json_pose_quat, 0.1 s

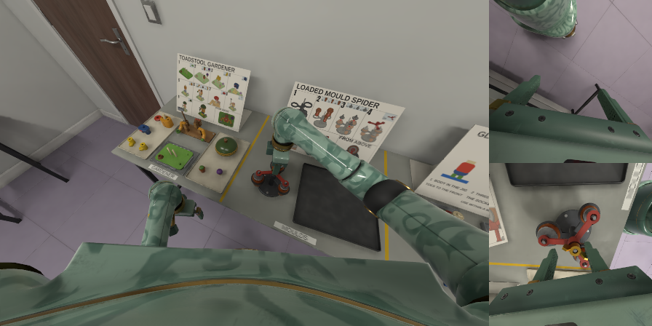R 443 -96 146, 0 0 -100, -100 8 0, 52. L 278 244 4, 0 0 -100, 0 100 0, 110. Base. Camera 107 4 659, 55 3 -83, 5 -100 0
{"right": {"position": [0.443, -0.096, 0.146], "rotation": [0.000, 0.678, -0.735, -0.002], "gripper": 0.052}, "left": {"position": [0.278, 0.244, 0.004], "rotation": [0.000, 0.000, -1.000, 0.000], "gripper": 0.110}, "base": [0.000, 0.000, 0.000]}

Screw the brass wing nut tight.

{"right": {"position": [0.434, -0.096, 0.145], "rotation": [-0.001, 0.680, -0.733, -0.002]}}
